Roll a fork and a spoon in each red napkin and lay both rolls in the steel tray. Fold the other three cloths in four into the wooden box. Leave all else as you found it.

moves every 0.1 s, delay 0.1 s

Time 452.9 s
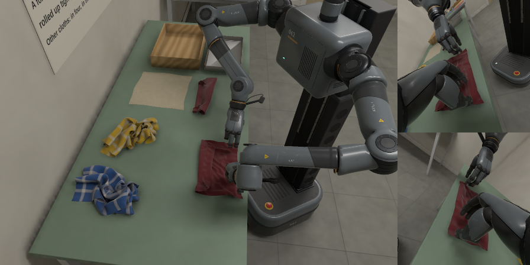C547 R538729453499600500479500402036t517521623i526573625m506573624r487540567e509648554 L536729401500600500511500401036t517479624i526427625m506427625r487460567e617649373

R502508498500490499500 L503508501500510500500
R501504499500495500500 L501504501
R501501500
L501500500
hold
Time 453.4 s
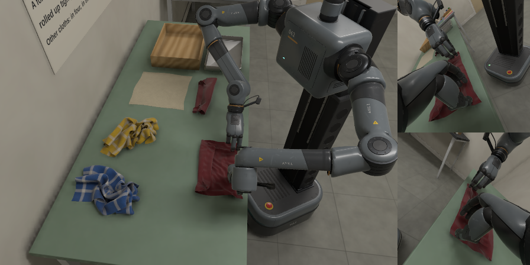C547 R538731452500600500488500401036t517521623i526573625m506573624r487540567e509648553 L537732401500600501502501400036t517479624i526427625m506427625r487460567e616651373

L500500500
hold
R500502500 L500502501
R500505499 L500504502
R501508497 L500508502
R501510496 L500511502
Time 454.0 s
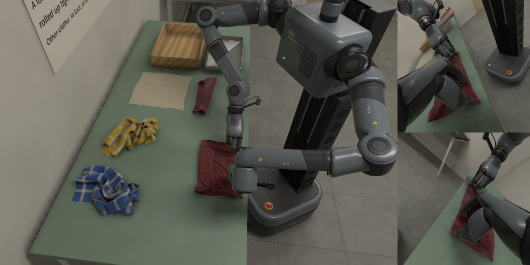C547 R539733452500600500488500401036t517521623i526573625m506573624r487540567e509650552 L537734401500600500502500400036t517479624i526427625m506427625r487460567e615652374

R500511497 L500511502e496502501
R500510499 L501510501
R500507500 L500507500
R500505500 L500505500
R500503500 L500503500
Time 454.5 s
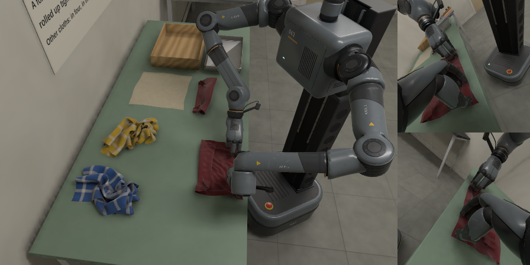C547 R539738451500600500488500401036t517520623i526573625m506573624r487540567e510653551 L537738402500600500502500400036t517479624i526427625m506427625r487460567e614653374

hold
R500503500
hold
Ri500501500
Rt500505500i500496500m500495500 L500503501t500495500i500505500m500505500
R500503499 L500503502
R500503497i500496500m500495500 L500503502t500495500m500505500
R499503497t501504500i500496500m500495500 L501503502t500495500i500505500m500505500
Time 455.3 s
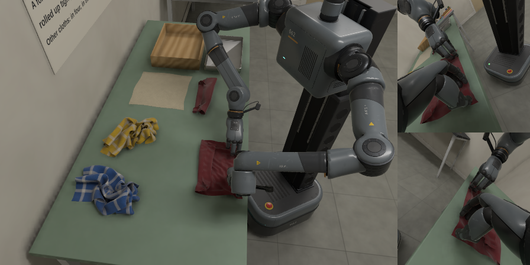C547 R539738451500600500488500401031t516522623i526570624m506570624r487540567e510653551 L537738402500600500503500400030t517477624i526431625m506431625r487460567e614654374

R499503497t501504500i500496500 L501503503m500505500
R499503497i500496500m500495500 L500503503t500495500i500505500m500505500
R499503497t500504500i500496500m500495500 L500503503t500495500i500505500m500505500
R499503497t500504500i500496500m500495500 L500503503t500495500i500505500m500505500
R498503497t500505500i500496500m500495500 L500503503t500494500i500505500m500505500
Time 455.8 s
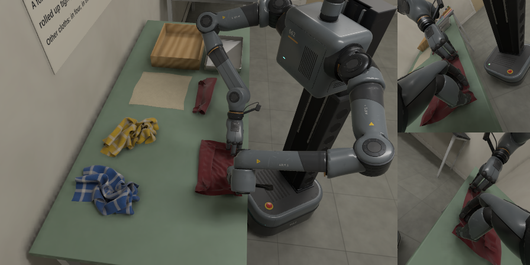C547 R539738449500600500488500401021t517526623i525564624m506562624r487540567e510653549 L537738404500600500502500400018t516472624i525437625m506438625r487460567e614654374

R498503497t500505500i500496500m500495500 L501503503t501494500i500505500m500505500
R499503497t500505500i500496500m500495500 L501503503t501494500i500505500m500505500
R499503497t501505500i500496500m500495500 L500503503t501493500i500505500m500505500
R499503497t501505500i500495500m500495500 L500503503t500493500i499506500m500506500
R499503497t501506500i500495500m500495500 L500503503t500493500i499506500m500506500
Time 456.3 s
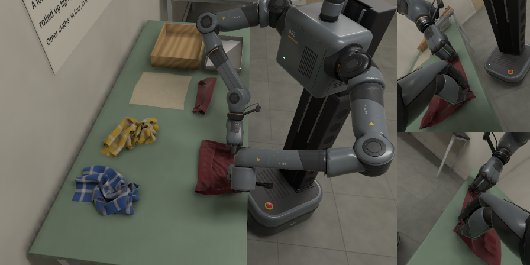C547 R538738447500600500488500401008t516531624i524558625m506555625r487540567e510653548 L537738405500600500503500400003t517465624i524445625m506446625r487460567e614654374

R499503498t500506500i500495500m500495500 Lt500492499i499506499m500505500
Rt500506500i500495500m500496500 Lt500491499i500504499m500502499
Rt500506500i500495500 Lt501489497i500505499m500504498
Rt501504499 Lt502484495i499508497m500507496r500500497
Rt501508498i500495499m500495498r500500499 Lt502481493i499510496m500509495
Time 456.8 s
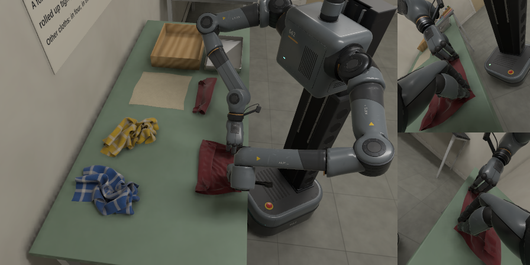C547 R539737447500600500488500401000t516537625i524551625m506549626r487540567e510653547 L537738406500600500503500400000t516462625i524448626m506450626r487460566e614654374

Rt502513496i499493498m500493497r500500497 Lm500509496r500500497
Rt502517495i499492497m500492496 Lr500500497
Rr500500497 Lr500500497
R498502500t503523492i499489496m500490494r500500497 L500502501t503475491i499513495m500511494r500500497
R497499500t503525490i499488495m500489493r500500497 L499499500t503473489i499514494m500512493r500500497
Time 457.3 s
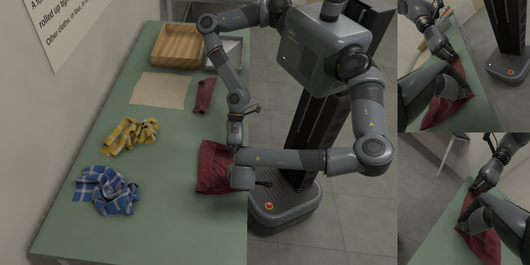C547 R538737446500600500488500401000t516537625i524550625m506549625r487540563e509653547 L537738406500600500503500400000t516462625i524448625m506451626r487460561e614654374

R497495500r500500497 L498495500t503472489i499515494
R497491500r500500497 L497490500r500499498
R498488501500501500500e497487501 L497486500500499500500
R498487501r500501498 L497486500r500499499
R496488501500501500500r500501498 L496486500r500499499
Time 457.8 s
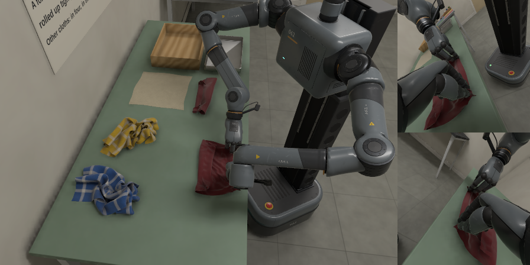C547 R537733447500600500487500401000t516538624i524550625m506549625r487540559e508649548 L536733406500600500503500400000t516462625i524448625m506451625r487459558e614652374

R496488501 L496487500500499500500r500499499
R497488500500501500500r500501499 L496487500r500499499
R497488500 L496487501500499500500
R497488501500501500500r500501499 L496487501
R496488501 L496487500500499500500
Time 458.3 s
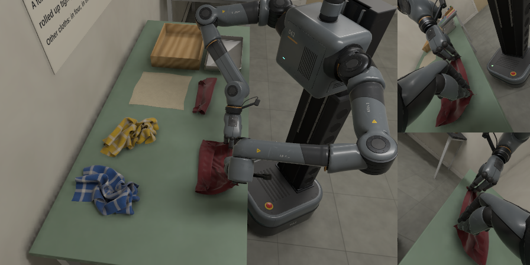C547 R535727447500600500486500401000t516538624i524550625m506549625r487542557e508644549 L533726406500600500505500400000t516462625i524448625m506451625r486457557e614649373

R495489501500501499500 L494488500
R493490501500501499500 L493489500500498499500
R492491501500502498500 L492490501500497499500e494493500
R492491501500502498500 L490490501500497499500e492496501
R491491501500502498500 L490490501500497499500e494498501
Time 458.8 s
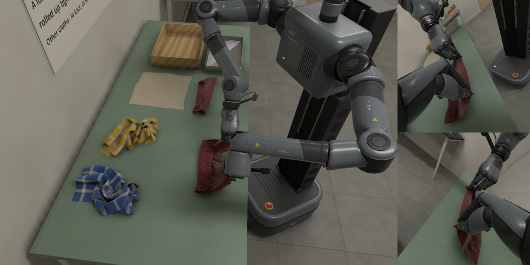C547 R532721447502600500483500401000t516538624i524550625m506549625r486543556e508639551 L530720406501600500508500400000t516462625i524448625m506451625r486457557e611647373

R490491501500502498500 L491491501500498499500
R491491501 L491491501499498499500
R491490501500502499500 L490490501499497499500
R491491501500502498500 L490490501500497499500
R491491501500502498500 L490491501500497500500
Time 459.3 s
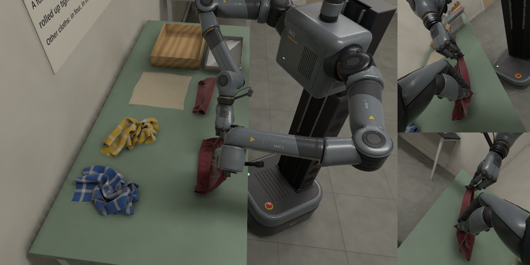C547 R527716448505600499479501402000t516538624i524550625m506549625r486543556e508634553 L524715407503600500513499401000t516462625i524448625m506451625r486457557e608646374

R490492501500502498500 L490492501500497500500
R489494501500502498500 L489493501500497499500
R488495501500502498500e501490500 L488494501500496499500
R487496501500503498500 L487495501499496499500
R487496501500503497500 L487496501499495500500
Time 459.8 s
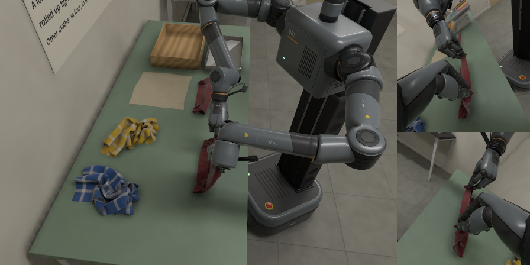C547 R521713448509600499476501403000t516538624i524550625m506549625r486543556e508629554 L518711407504600500520499402000t516462625i524448625m506451625r486457557e603646375

R488496502500502497500 L487497502500495500500
R488497502500502498500 L487496501500496499500
R487497501501503498500 L487496501500496499500
R487497501501503497500 L487497501499496500500
R488497501500503497500 L487497501499495500500
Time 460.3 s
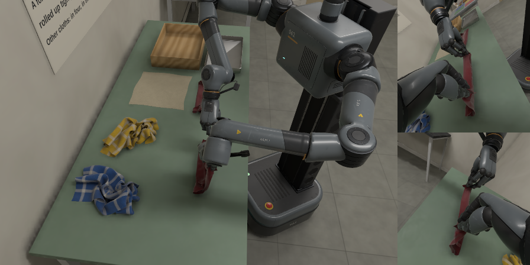C547 R514711449514599499471503404000t516538624i524550625m506549625r486543556e509625555 L511709408506600500527498404000t516462625i524448625m506451625r486457557e598647377

R490497501500502498500 L488496502500496500500
R492497502500502499500 L491497501500497499500
R495498501500501499500 L495498500
hold
R500500500
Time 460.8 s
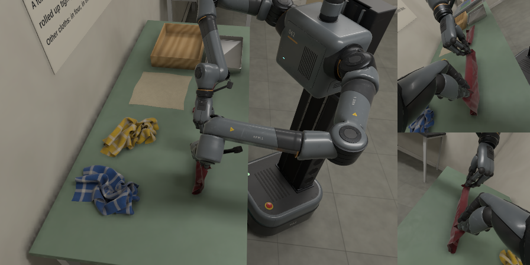C547 R510710449517599498468504405000t516538624i524550625m506549625r486543556e509624555 L506708408507600500532497405000t516462625i524448625m506451625r486457557e595647379

hold
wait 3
L500500500
hold
R500500500500501500500 L500500500500499500500
R497501501501503499500 L498501500499497500500
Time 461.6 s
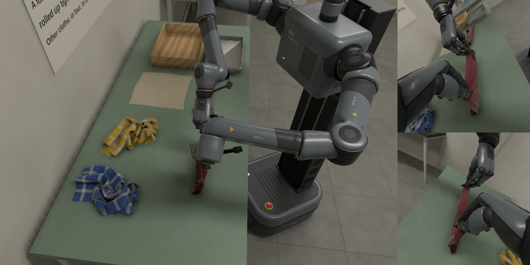C547 R510710449517598498468504405000t516538624i524550625m506549625r486543556e509624555 L506708408507600500533497405000t516462625i524448625m506451625r486457557e595647379

R495501501501505499500 L495501501499496499500
R492502501502508499500 L491502501499493498500e493497503
R489503501502511498500 L488503501499490498500e493497503
R488503501502512497500 L487504501499490498500
R488503501502512498500 L488504501498490498500
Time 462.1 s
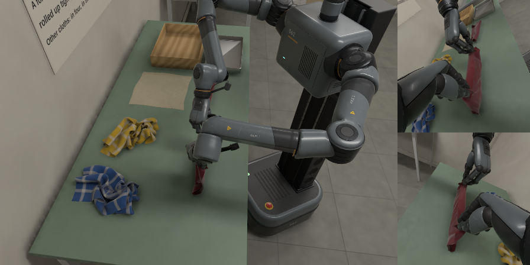C547 R506711449520598499455508411000t516538624i524550625m506549625r486543556e509626555 L502709409510599499544495410000t516462625i524448625m506451625r486457557e592646380

R489502501503512498500e500499496 L488503501498489498500t504473489
R489503502503512498500 L488503501498489498500
R488503501503512498500 L488503501499489498500
R488503501502512497500 L487503501498489498500e491496505
R489504502502512498500 L488505501498490498500
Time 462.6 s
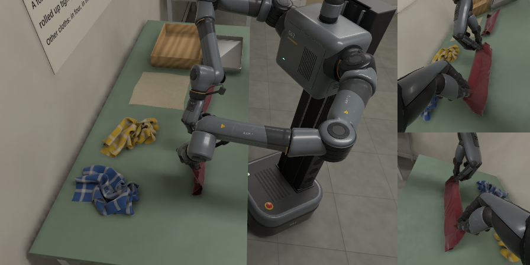C547 R499712450524597498437514424000t516538624i524550625m506549625r486543556e508626553 L496711409515599499561490421000t516462625i524448625m506451625r486457557e587646382

R489504502503512498500 L489505501498490498500
R491506501503511498500 L490507501498491498500
R491508501503510499500 L490507500498491499500
R491509502503510499500 L490509500498491499500
R491509502503510498500 L491509500498492499500
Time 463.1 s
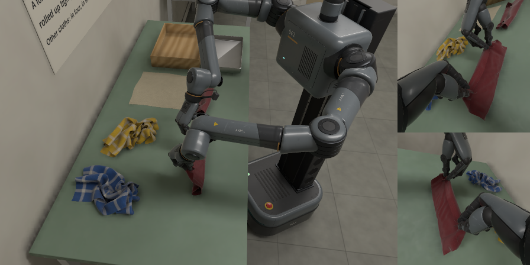C547 R494716450527596498423520439000t516538624i524550625m506549625r486543556e508629550 L490715410519598499573485434000t516461625i524448625m506451625r486457557e583647385

R492509501503510498500 L491508500498492499500
R492508501503510499500 L491509501498492499500
R492508501503510499500 L491509501497491498500
R491508501503510499500 L491509501497492498500
R493507501502508499500 L492507500498493499500
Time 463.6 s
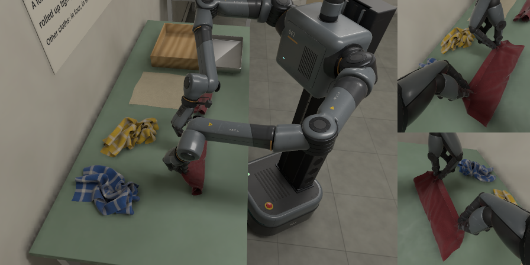C547 R490720451529596498415525455000t517538624i524550625m506549625r486543556e507631547 L486719410523597498581480445000t516461625i524448625m506451625r486457557e580648388

R495505501502506499500 L494505501499495500500
L497502500
R500500500
hold
hold
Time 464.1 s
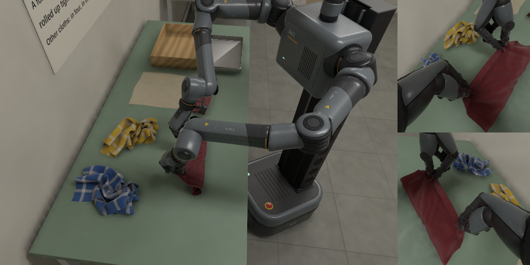C547 R487722451531595497411528463000t517538624i524550625m506549625r486543556e507632544 L483722410524597498585478452000t515461625i524448625m506451625r486457557e578649390

R499503501501502500500 L499502500499498500500
R498505501501504500500 L498506500499497500500
R498508501502506500500 L497509500499496500500
R497510501502507501500e500502492 L497511499499494500500
R496511501502507501500 L496512499498493500500
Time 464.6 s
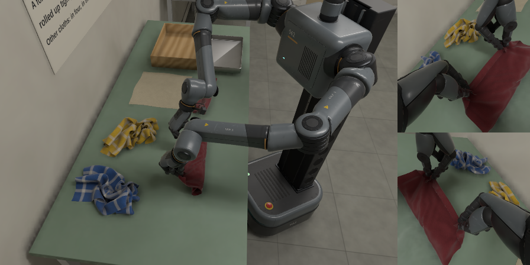C547 R487725451530595497409528470000t517538624i524550625m506549625r486543556e507634542 L482724410524597498587478456000t515461625i524448625m506451625r486457557e577651391

R496511501502507501500 L496512499498494500500
R497512501503507501500 L497513500499495500500
R498512501503506501500 L498513500499495501500e498503502
R498512501502505501500 L499513499498495501500e499501501
R500513501501505501500 L499511499498495500500
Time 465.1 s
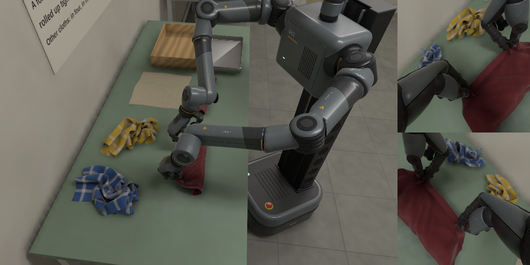C547 R485731451528596498406528482000t517539624i524550625m506549625r486543556e508637538 L480731410524597498591477466000t515461625i524448625m506451626r486457557e575653393

R500510502501504501500 L499510500499496500500
R500507501 L500508500
R500504501501501500500 L500504499499499500500
hold
hold
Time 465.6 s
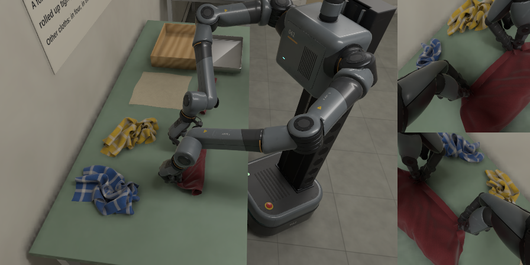C547 R485735451527596498405527487000t517539624i524550625m506549625r486543556e508640536 L480736410524597498593476471000t515461625i524448625m506451626r486457557e575654394

L500499500
hold
Rt502516494i499493497m500495496r500499502 Lt503482493i499508497m500505496r500501502
Rt501502498i501507501m500506499r500499505 Lt502497497i501494500m500494498r500501505
Rt500492500i501511500m500514500r500497507 Lt501508499i501489500m500486499r500503507
R500500500t500489500i501513500m500514500r500498507 Lt501510499i501487500m500487499r500502507
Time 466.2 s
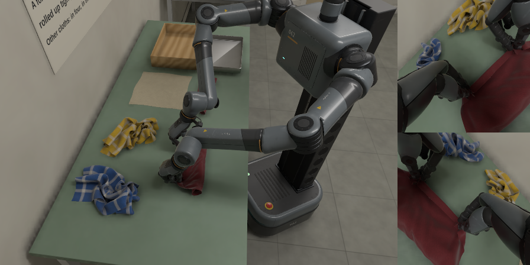C547 R485735452527596498405527487000t517539624i524553625m506551625r487542558e508640536 L480735410524597498593476471000t516461624i524447626m506448625r487458559e575654394

Ri501510499r500500506 Lt500510500i501491499m500490500r500501505
Rt500496500i500504500m500503500 Li500497499m500497500
hold
Ri500499500 Lt500500501
hold
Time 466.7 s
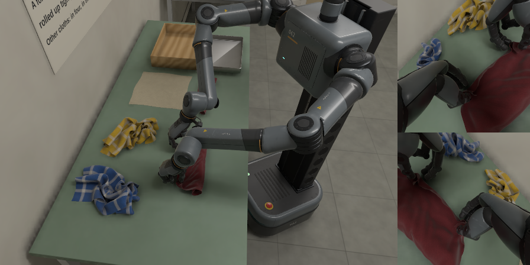C547 R485735452527596498405527487019t517529624i525564625m506564625r487541567e508640536 L480735410524597498593476471019t516471624i525435624m506436624r487460566e575654394

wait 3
R499497502 L499497499
R498494504 L498494497
R497490506 L497490495
R498488506 L497488493
R501487506500501502500 L499486488500498502500
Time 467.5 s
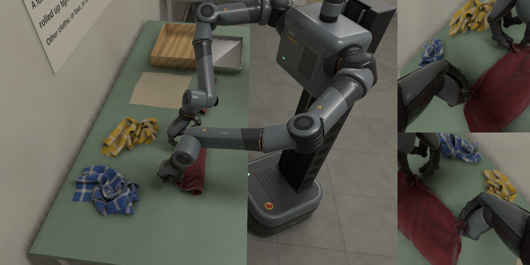C547 R484732453527596498405527487019t517529624i525564625m506564625r487541567e507637539 L479732409524597498593476471019t516471624i525435624m506436624r487460566e574652394

R505487505500503504500 L502486483500496503500
R511487502501504505500e500488501 L506485478500495505500
R515487501502505506500 L509484474500493506500
R517487501502505507500 L510484472500492506500
R517487501502505507500 L510485472500493506500
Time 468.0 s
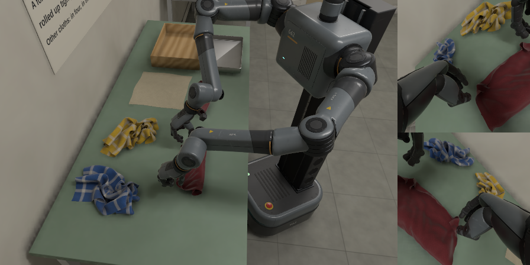C547 R487726455520598497402520493019t517529624i525564625m506564625r487541567e507633540 L480725399518598499596483479019t516471624i525435624m506436624r487460566e581649387

R516487501501506507500 L510485473500493506500e524489484
R516487501501506507500 L510485473500492506500
R517488501502505507500 L510484472499492507500
R516487501502505507500 L510485473500493506500
R513490501502504506500 L509489478500494505500
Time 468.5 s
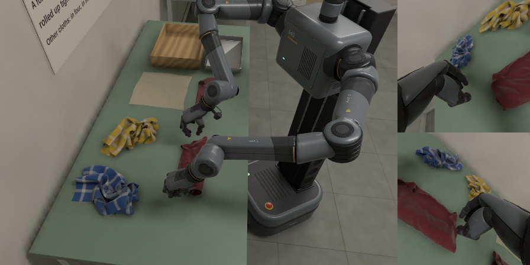C547 R496719456506600498400506503019t517529624i525564625m506564625r487541567e508630538 L485717384505600500600495493019t516471624i525435624m506436624r487460566e594644379

R509493500501503504500 L505491484500495504500
R505497500 L502496492
R501499501
L500500500
hold
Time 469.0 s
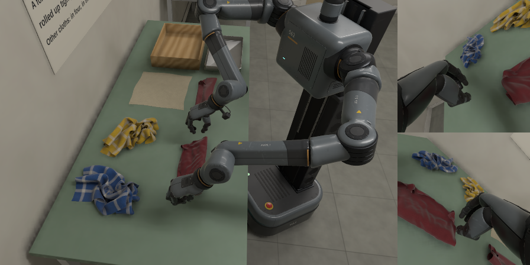C547 R500715456500600500400500508018t517529624i525564625m506564625r487541567e508629535 L488713377500600500600500500019t516471624i525435624m506436624r487460566e600643376

hold
Rt500496501i501506501m500502500r500499501
Rt500483502i502519503m500513502r500499513
Rt500469501i503529502m500528503r500509537
Rt500468498i503533497m500531501r497545551
